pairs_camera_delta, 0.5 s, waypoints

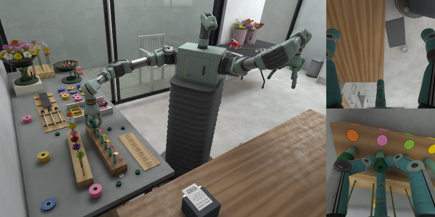R -409 101 1282, -4 87 48, 24 48 -85, 18, tips 0 -17 145, 15 8 145, -15 9 145. L 683 -160 1212, -4 86 51, -90 -26 36, 142, tips 0 82 147, 71 -41 147, -71 -41 147. Base. Camera 858, 4 -86 -51

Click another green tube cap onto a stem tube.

R: position x=+1 y=-21 z=-13 rotation rx=-0.2 ry=-0.1 rz=+0.0 grip=+9 thumb thumb_x=+0 thumb_y=-6 thumb_z=+0 index index_x=+4 index_y=+3 index_z=+0 middle middle_x=-4 middle_y=+3 middle_z=+0 | L: position x=-4 y=-1 z=-3 rotation rx=+0.0 ry=+0.0 rz=-0.1 | base forward=+0 left=+0 turn_left=+0.0
